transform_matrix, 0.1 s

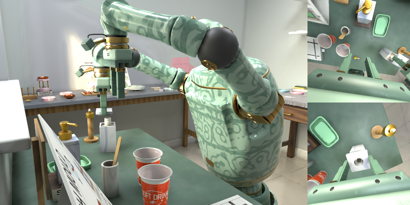R 584 -64 958, 2 -1 -100, -16 -99 1, 57. L 573 150 1052, 0 1 -100, 12 -99 -1, 40. Base. Camera 712 852 1171, -32 -92 -20, -94 33 0
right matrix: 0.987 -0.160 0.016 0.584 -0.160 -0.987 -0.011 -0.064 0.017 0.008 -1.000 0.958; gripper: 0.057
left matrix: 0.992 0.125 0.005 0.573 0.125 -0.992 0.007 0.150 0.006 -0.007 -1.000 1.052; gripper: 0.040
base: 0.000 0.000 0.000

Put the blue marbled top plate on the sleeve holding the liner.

right matrix: 0.987 -0.159 0.011 0.575 -0.159 -0.987 -0.010 -0.060 0.013 0.009 -1.000 0.953; gripper: 0.047
left matrix: 0.992 0.125 0.005 0.573 0.125 -0.992 0.008 0.150 0.006 -0.007 -1.000 1.052; gripper: 0.041
